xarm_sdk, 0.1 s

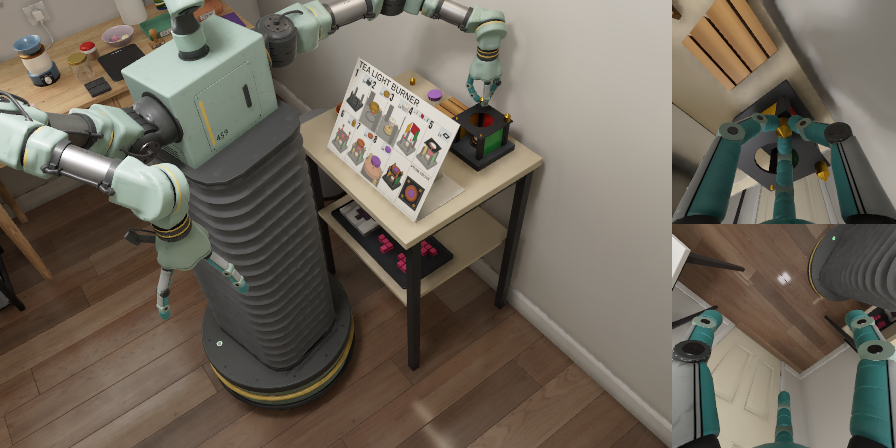R 389 -345 392, 0 0 -100, 0 100 0, 142, tips 0 -82 147, 71 41 147, -71 41 147. L 361 693 130, 0 1 -100, 35 94 1, 13, tips 0 14 147, 13 -7 146, -14 -7 147. Base. Camera 1050 -594 1235, -49 45 -75, 75 65 -10
right.set_servo_cartesian([389.3, -344.9, 391.7, 180.0, -0.1, -180.0])
right.set_gripper_position(850)
right.move_thumb(0.0, -81.8, 146.7)
right.move_index(70.7, 40.8, 146.7)
right.move_middle(-70.6, 40.9, 146.7)
left.set_servo_cartesian([360.6, 692.7, 130.3, 179.5, -0.2, 159.4])
left.set_gripper_position(79)
left.move_thumb(0.0, 14.1, 146.5)
left.move_index(12.8, -6.9, 146.1)
left.move_middle(-13.7, -6.6, 146.5)
base.move(0.0, 0.0, 0.0)

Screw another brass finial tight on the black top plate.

right.set_servo_cartesian([389.0, -345.2, 391.8, 180.0, -0.2, -180.0])
left.set_servo_cartesian([359.4, 691.5, 130.5, 179.7, -0.2, 159.4])
left.set_gripper_position(0)
left.move_thumb(0.0, 4.1, 141.5)
left.move_index(0.9, -0.9, 140.1)
left.move_middle(0.3, -1.6, 139.5)
base.move(-0.1, 0.0, 0.0)
